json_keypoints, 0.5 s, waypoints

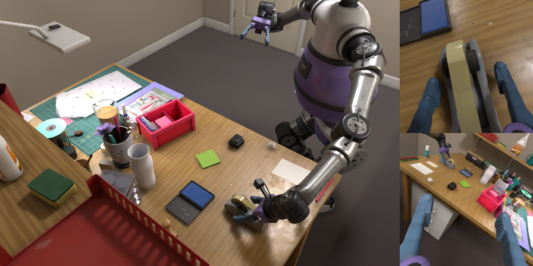R 386 -84 264, 42 86 -28, 91 -39 18, 100. L 546 642 29, 48 -49 -73, -71 -70 0, 86. Camera 717 1225 941, -4 -73 -68, -100 8 -4
{"right": {"points": [335.3, -187.5, 297.8, 331.7, -60.9, 253.5, 440.4, -107.3, 274.7]}, "left": {"points": [488.5, 700.2, 116.1, 508.6, 604.5, 28.6, 584.0, 679.4, 28.6]}}

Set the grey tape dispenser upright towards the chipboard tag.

{"left": {"points": [489.4, 700.6, 114.5, 523.0, 619.4, 26.3, 570.0, 666.1, 26.1]}}
